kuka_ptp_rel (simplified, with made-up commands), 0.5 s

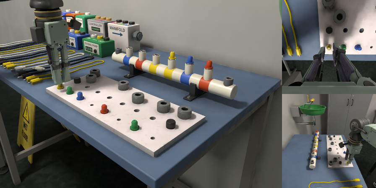R joints -76 100 70 136 68 97 -64, 535 35 851, 0 0 -100, 3 -100 0, 23. Torso joints 550. Base. Camera 252 -593 1099, 62 66 -43, 72 -69 -2

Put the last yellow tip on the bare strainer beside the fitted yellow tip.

PTP_REL {A1 -0.25, A2 -0.77, A3 1.77, A4 0.89, A5 1.75, A6 -0.87, A7 -0.12}
